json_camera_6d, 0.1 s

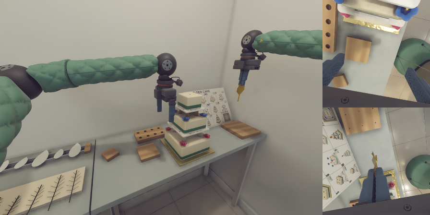R 445 -134 660, 0 94 35, 37 33 -87, 2. L 16 28 542, 0 94 35, 42 31 -85, 110. Base. Head 4 20. Camera 467, 0 -94 -35
{"right": {"position": [0.445, -0.134, 0.660], "rotation": [0.928, -0.133, 0.349, 0.373, 0.326, -0.869], "gripper": 0.002}, "left": {"position": [0.016, 0.028, 0.542], "rotation": [0.909, -0.144, 0.391, 0.416, 0.314, -0.853], "gripper": 0.110}, "base": [0.000, 0.000, 0.000], "head": [0.076, 0.346]}

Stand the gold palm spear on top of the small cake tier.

{"right": {"position": [0.398, -0.154, 0.637], "rotation": [0.926, -0.132, 0.353, 0.377, 0.324, -0.868], "gripper": 0.000}, "left": {"position": [0.017, 0.028, 0.543], "rotation": [0.909, -0.144, 0.391, 0.416, 0.315, -0.853], "gripper": 0.110}, "base": [0.000, 0.000, 0.000], "head": [0.076, 0.347]}
